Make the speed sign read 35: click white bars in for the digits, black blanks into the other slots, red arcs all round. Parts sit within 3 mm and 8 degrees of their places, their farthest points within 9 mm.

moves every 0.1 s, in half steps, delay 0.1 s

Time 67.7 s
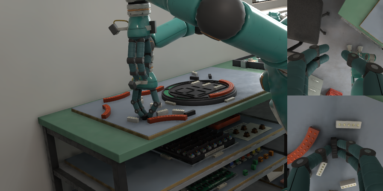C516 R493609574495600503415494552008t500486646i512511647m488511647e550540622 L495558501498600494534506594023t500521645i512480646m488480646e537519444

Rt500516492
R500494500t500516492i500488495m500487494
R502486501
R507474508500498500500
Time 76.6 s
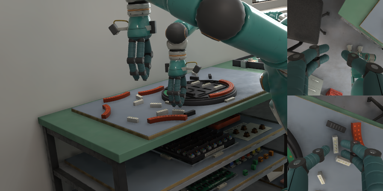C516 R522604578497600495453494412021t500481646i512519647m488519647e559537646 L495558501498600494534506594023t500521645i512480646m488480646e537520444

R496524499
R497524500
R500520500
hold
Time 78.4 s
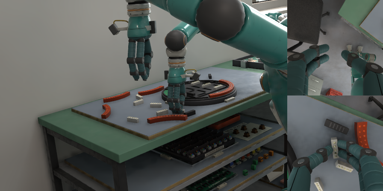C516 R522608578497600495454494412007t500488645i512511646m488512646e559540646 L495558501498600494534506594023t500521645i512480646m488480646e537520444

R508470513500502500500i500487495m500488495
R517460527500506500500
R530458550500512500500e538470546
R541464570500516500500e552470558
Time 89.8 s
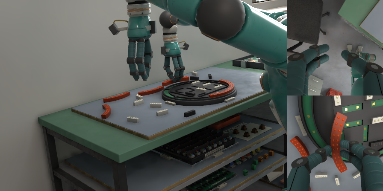C516 R524597646503600494557494418014t500486645i512516647m488517646e592541678 L495558501498600495534506594023t500521645i512480646m488480646e537520444

R510510554503488500500
R505510534501492498500m500487495
R501508518500496500500
hold
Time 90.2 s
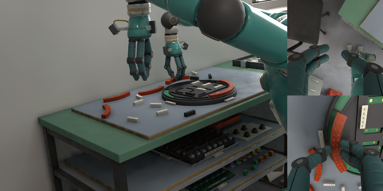C516 R526600657504600495564494423014t500486645i512516647m488517646e595542680 L495558501498600495534506594023t500521645i512480646m488480646e537520444

hold
hold
R502510501500502500500e498498499
R502520504500504500500e500498500
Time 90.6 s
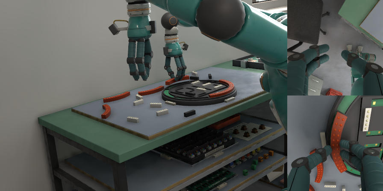C516 R526600657504600495564494423014t500486645i512516647m488517646e596542680 L495558501498600494534506594023t500521645i512480646m488480646e537520444

R502518504500504500500
R500512500
R500512500
R500510500
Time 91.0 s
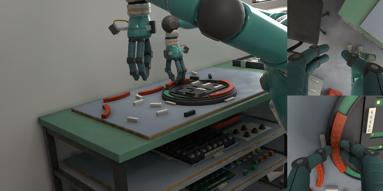C516 R526604658504600495562494422014t500486645i512516647m488517646e596542680 L495557501498600495534506594023t500521645i512480646m488480646e537520444

R500506500
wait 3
Rt500508497i500493498m500493498
Rt500499500i500499500m500499500
Rt500498500i500501500m500502500
Rt500498500i500503500m500503500
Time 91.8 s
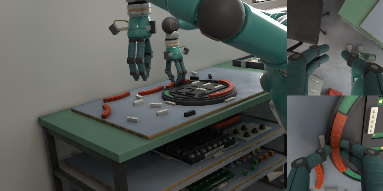C516 R526605658503600495562494422017t500484646i512517647m488518646e596543680 L495558501498600494534506594023t500521645i512480646m488480646e537520444

Rt500497500i500504500m500504500
Rt500497500
Rt500497500m500501500
Rt500497500m500499500
R500492500502500501500
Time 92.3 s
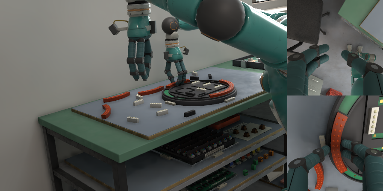C516 R526605658504600495562494422023t500481645i512521647m488521647e596543680 L495558501498600494534506594023t500521645i512480646m488480646e537520444

R501480498506498505500t500499500
R496474505511498508500t500499500
R489478514514498511500
R485488517514498511500
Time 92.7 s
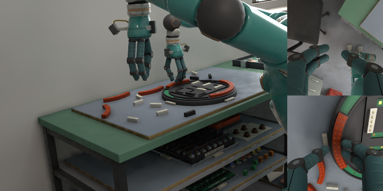C516 R525601659498600502563503423024t500479645i512521647m488520646e597541680 L495557501498600495534506594023t500521645i512480646m488480646e537520444

R488498513510498507500m500501500
R493508510506498505500
R498512503
R500516500
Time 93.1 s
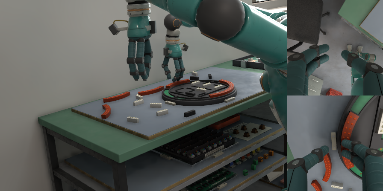C516 R523601661494600508564510424024t500479645i512520646m488520647e597541680 L495558501498600494534506594023t500521645i512480646m488480646e537520444

R500520500
R499528502
R498536503
R498538503m500502502
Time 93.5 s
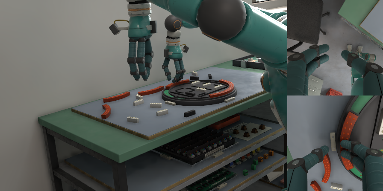C516 R524602661494600507564510424022t500479645i512518644m488518645e597541681 L496557501498600495534506594023t500521645i512480646m488480646e537520444

Ri500504503m500503503
Ri500505504m500504504
Ri500506505m500506504
Ri500507505
R497522508t500499500i500509505m500508504
R498500506i500510505m500509505
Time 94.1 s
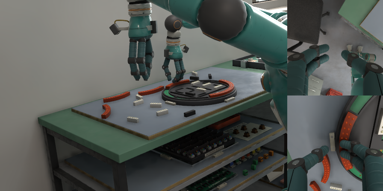C516 R524602661494600507564509424022t500479645i512517644m488518645e597542680 L496557500498600495534506594023t500521645i512480646m488480646e537520444

R487484501500502497500t500499500i500510505m500509504
R470474490495504496500t500499500
R445476480492506497500i500501500m500501500
R423492473488508493500i500496497m500496498e416502455
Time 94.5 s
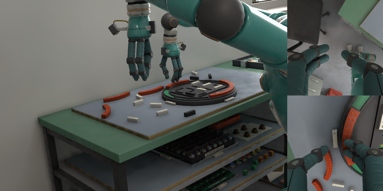C516 R519598660496600505563506422032t500478645i512527650m488526649e590541677 L495557501498600494534506594023t500521645i512480646m488480646e537520444

R419508475487508491500i500495497
R431518479490506493500
R455522484494504495500m500498499
R474520491494504498500i500499500
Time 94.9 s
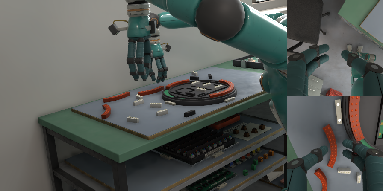C516 R503600655503600497559496419028t500477645i512522647m488522647e575544667 L495558501498600494534506594023t500521645i512480646m488480646e537520444

R490514497
R497508500
hold
hold
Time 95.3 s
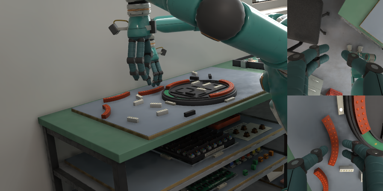C516 R501603654503600495558494419027t500477645i512522647m488522647e573545665 L495557501498600494534506594023t500521645i512480646m488480646e537520444

hold
R498514499
R497528498500498500500
R497532498
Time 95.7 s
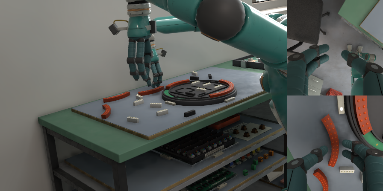C516 R501606654503600495558494419027t500477645i512522647m488522647e573547665 L495557501498600494534506594023t500521645i512480646m488480646e537520444

R498526499
R500516500
hold
hold
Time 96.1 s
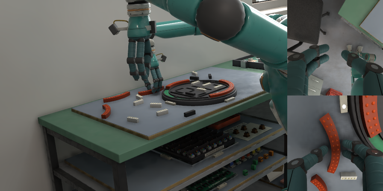C516 R501609653503600495558494419027t500477645i512522647m488522647e573549665 L495557501498600494534506594023t500521645i512480646m488480646e537520444

Rt500504500i500495500m500496500
Rt500505500m500495500
Ri500494500m500495500
Rt500505500i500494500m500495500
Rt500505500i500494500m500495500
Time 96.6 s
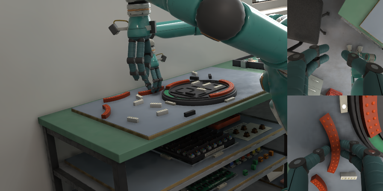C516 R501609653503600495558494419016t500483645i512516647m488516647e573549665 L495557501498600494534506594023t500521645i512480646m488480646e537520444

Rt500505500i500494500m500495500
Rt500503499i500497499m500498499
Rt500509496i500493497m500494497
Rt500515493i500489494m500489495
Rt500516492i500487494m500488495
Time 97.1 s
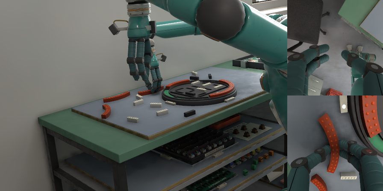C516 R501609654503600495558494419013t500484646i512514647m488514647e573549665 L495558501498600494534506594023t500521645i512480646m488480646e537520444

R500498500t500516493i500487495m500488496
R501490498m500488495
R502480497
R508466489500504500500
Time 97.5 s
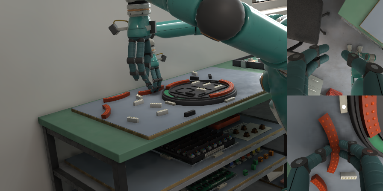C516 R501608653503600495558494419012t500485645i512514647m488514646e573548666 L495558501498600494534506594023t500521645i512480646m488480646e537520444

R515458476500510500500
R527458460501522498500e519472511
R536462447501530498500e522470514
R542470439500534500500e525474516
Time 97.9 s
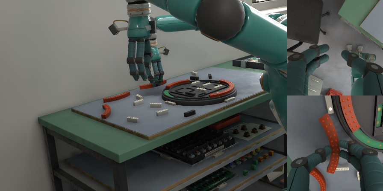C516 R505600647503600496549495413012t500485645i512514647m488514646e577542668 L495557501498600494534506594023t500521645i512480646m488480646e537520444

R545480436498536499500
R546488434498538499500
R544492433498536499500
R546496434498536499500
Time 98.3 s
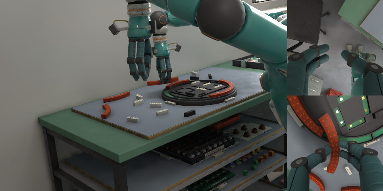C516 R515596633501600495524495403012t500485645i512514647m488514646e581539671 L495558501498600494534506594023t500521645i512480646m488480646e537520444

R547500433498536499500
R547502433498538499500
R544504433498538499500e498490496
R544508433500536497500e492488491
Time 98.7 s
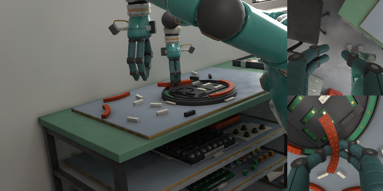C516 R525596618499600494497494400012t500485645i512514647m488514646e581538671 L495558501498600494534506594023t500521645i512480646m488480646e537520444

R545512436500534497500e488490489
R538514446500530500500
R529514457498526499500
R519512471498518499500
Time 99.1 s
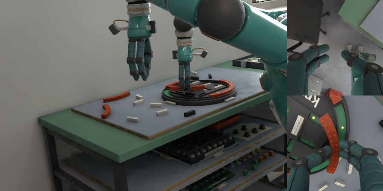C516 R534598606498600495473495404012t500485645i512514647m488514646e579537669 L495557501498600494534506594023t500521645i512480646m488480646e537519444

R510510483500510500500
R505508494500504500500
hold
hold
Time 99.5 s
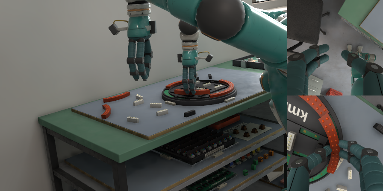C516 R536600603498600495466494406012t500485645i512514647m488514646e578537668 L495558501498600494534506594023t500521645i512480646m488480646e537519444

hold
R497502498
R494506495500502503500
R495512496
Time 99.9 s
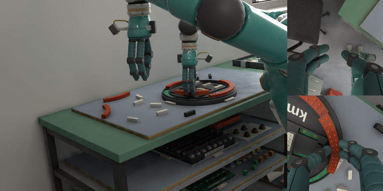C516 R536601602497600495466494406012t500485645i512514647m488514646e577537668 L495558501498600494534506594023t500521645i512480646m488480646e537519444

R496514499
R497512500502500501500
R500510500
R500510500
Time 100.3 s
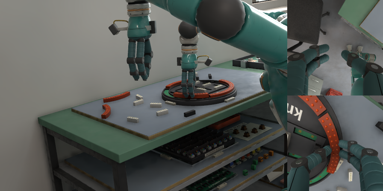C516 R535604602496600496466495406012t500485645i512514647m488514646e577539667 L495558501498600494534506594023t500521645i512480646m488480646e537519444

R500510500
Ri500486494m500488496
hold
hold
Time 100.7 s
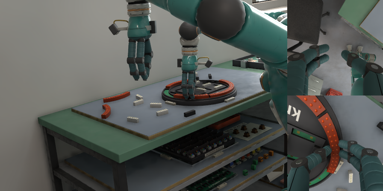C516 R535605602496600496466494406012t500485645i512513646m488514646e577539667 L495558501498600494534506594023t500521645i512480646m488480646e537519444

Rt500508497i500493498m500494498
Rt500501500i500500501m500500499
Rt500499500i500502500m500502500
R500502500t500498500i500503500m500503500
Rt500497500i500504500m500503500
